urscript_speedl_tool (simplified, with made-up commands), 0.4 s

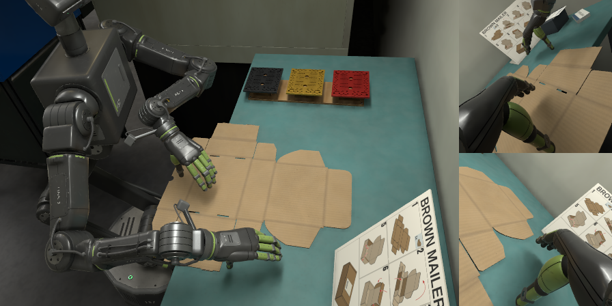R -37 797 467, 25 97 8, 94 -26 23, 96, tips 15 -12 123, 21 106 124, 4 106 125, -13 107 122, -28 104 102. L -194 787 713, 15 97 -18, -70 23 68, 96, tips 15 12 123, 21 -106 124, 4 -107 125, -13 -107 122, -28 -104 102. Base. Camera 1690, -8 69 72, 99 11 0

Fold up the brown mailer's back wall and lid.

right: speedl(in_tool([-0.024, 0.027, 0.010, -0.10, 0.02, -0.16]), a=5)
right: rq_move(0)
right: set_thumb([0.000, 0.000, 0.000])
right: set_index([0.000, 0.000, 0.000])
right: set_middle([0.000, 0.000, 0.000])
right: set_ring([0.000, 0.000, 0.000])
right: set_little([0.000, 0.000, 0.000])
left: speedl(in_tool([0.082, -0.013, 0.004, 0.09, 0.01, 0.18]), a=5)
left: rq_move(0)
left: set_thumb([0.000, 0.000, 0.000])
left: set_index([0.000, 0.000, 0.000])
left: set_middle([0.000, 0.000, 0.000])
left: set_ring([0.000, 0.000, 0.000])
left: set_little([0.000, 0.000, 0.000])
set_base([0.000, 0.000, 0.000])
